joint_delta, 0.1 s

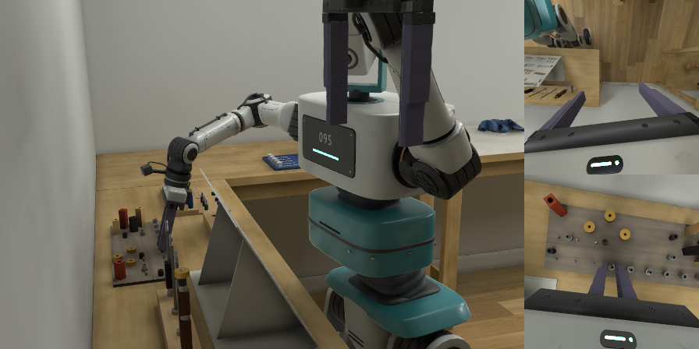R joints 109 96 -123 121 71 -67 -140, 377 -453 32, 26 -5 -96, -19 -98 0, 21. L joints 150 5 112 45 29 115 128, 383 485 508, 0 0 -100, 0 100 0, 128. Torso joints 386. Base. Camera 770 1033 635, -41 -87 -27, -90 43 -2

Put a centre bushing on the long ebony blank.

R500500500500500500500480 B500500500
